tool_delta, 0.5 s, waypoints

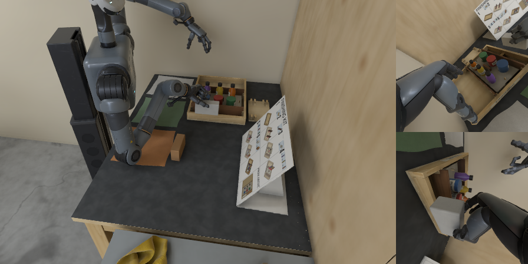R 55 721 1098, 80 59 -12, 15 0 99, 22, tips 17 19 123, 26 70 125, 6 45 63, -14 43 56. L 7 583 1440, 0 100 -1, -93 0 36, 96, tips 17 13 122, 29 -105 124, 6 -107 124, -13 -40 67. Base. Camera 1679, 1 64 77, 100 -1 0

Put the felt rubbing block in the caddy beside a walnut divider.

R519547478500500500485t503516497i499485496m500500500r500500500 L500500500t500500500i500499500m500500500r500500500 B500500500
